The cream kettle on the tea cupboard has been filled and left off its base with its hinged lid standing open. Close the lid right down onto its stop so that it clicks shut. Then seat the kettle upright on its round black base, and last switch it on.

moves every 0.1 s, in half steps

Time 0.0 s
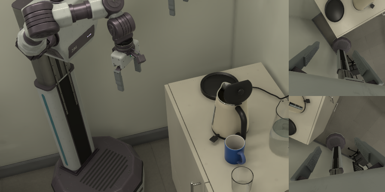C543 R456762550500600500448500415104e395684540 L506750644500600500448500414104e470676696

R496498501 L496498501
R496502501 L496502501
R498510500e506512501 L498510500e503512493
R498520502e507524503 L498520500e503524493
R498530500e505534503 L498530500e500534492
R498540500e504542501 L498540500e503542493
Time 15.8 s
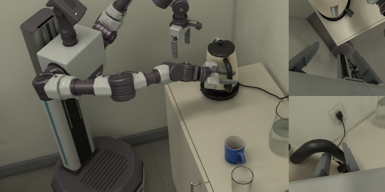C543 R564821608594532510500530405032e444783567 L507805644500600500448500414104e470731695

R490488502
hold
hold
hold
R491504498507500503500
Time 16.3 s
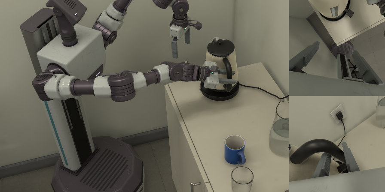C543 R564820608594532510500530405032e444783567 L507805644500600500448500414104e470731695

R489516496505500505500
R489520496505500505500
R489512498
R492508500
R492508500
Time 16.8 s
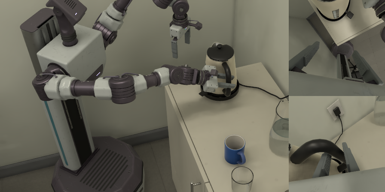C543 R563826607594534509499528404032e444785566 L507805644500600500448500414104e470731695

hold
R493498503
hold
hold
R494502503498500500513
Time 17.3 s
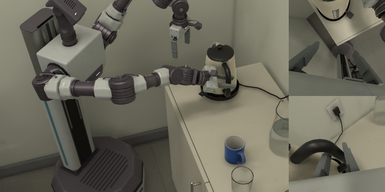C543 R563827607594534509499528404032e444786566 L506805644500600500448500414104e470731695

hold
R496502499
hold
R497500496
hold
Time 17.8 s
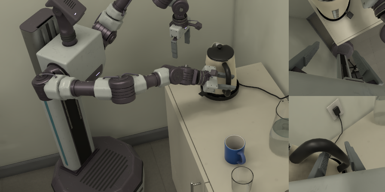C543 R563827608593534509499527404045e444786567 L506805644500600500448500414104e470731695

hold
hold
hold
hold
R497500496
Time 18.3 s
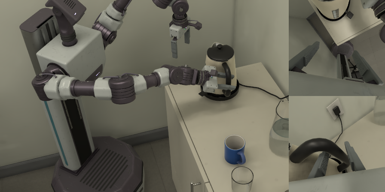C543 R563827608593535509499527404045e444786567 L506805644500600500448500414104e470731695

hold
R498500498
hold
hold
R475488497
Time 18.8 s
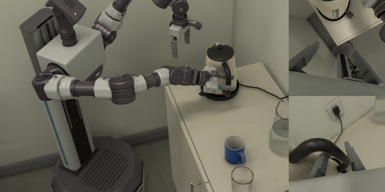C543 R563827608593535509499527404045e444787566 L506805644500600500448500414104e470731695

R452478495
R431470491e474466452
R419470493e470462451
R418478497496496503500e469464455
R423492505493490507500e473470464
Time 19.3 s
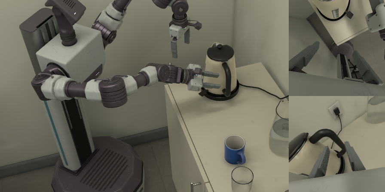C543 R545822606593536510501526403045e437778555 L506805644500600500448500414104e470731695

R439512514487484515500
R456532523481480520460
R463540530480476522460
R463542530480476524460
R463544528480476524462
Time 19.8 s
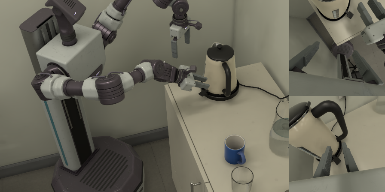C543 R534831613582554520516511402026e435773553 L506805644500600500448500414104e470731695

R466548527480476522500e509488525
R479558527481478520500
R491566526483480519500
R498560521487484517500
R500542512492490510500
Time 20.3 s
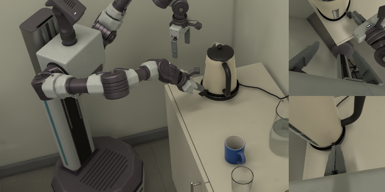C543 R531846619568570524532501405000e439775561 L507805644500600500448500414104e470731695

R497522507495494505500
hold
hold
hold
R500506500
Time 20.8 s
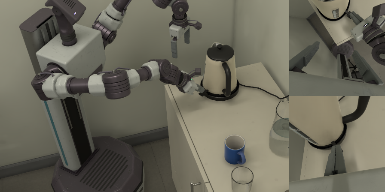C543 R531848620566571524534500406000e440776562 L506805644500600500448500414104e470731695

R500516500
R500520500
R498516498502500498500
R498514498e504512501
R496516499
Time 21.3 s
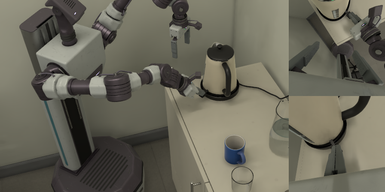C543 R531853620567571524534501406000e441779562 L506805644500600500448500414104e470731695

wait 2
R498500498
hold
R498496498500500500540
R496474499498500500540
R491446498500500500540
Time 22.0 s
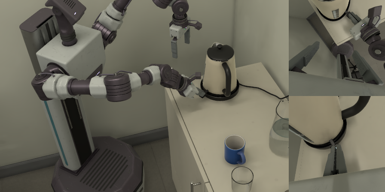C543 R531852620566571524534500406006e441778562 L506805644500600500448500414104e470731695

R478420494500500500540e480448492
R467406488500500500540e471436485
R456400484500500500540e461432479
R448406482500500500540e457436476
R446410482500500500540e453438477
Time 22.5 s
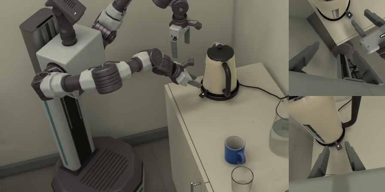C543 R522829617567570524534500406050e432762557 L506805644500600500448500414104e470731695

R450416483500500500540
R459430486500500500540
R469448490500500500536
R483472495
hold
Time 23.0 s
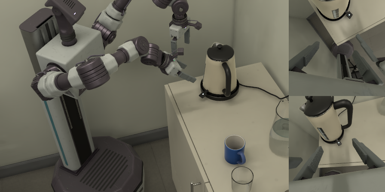C543 R514814614567570524534500406095e423752553 L506805644500600500448500414104e470731695

hold
hold
hold
hold
hold
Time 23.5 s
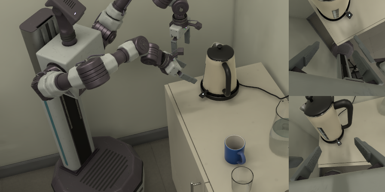C543 R514814614567570524534500406104e423752553 L506805644500600500448500414104e470731695

R498498498
hold
hold
hold
hold
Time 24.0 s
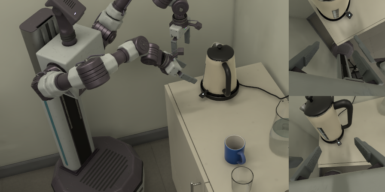C543 R514814614567570524534500406104e423752553 L506805644500600500448500414104e470731695

done
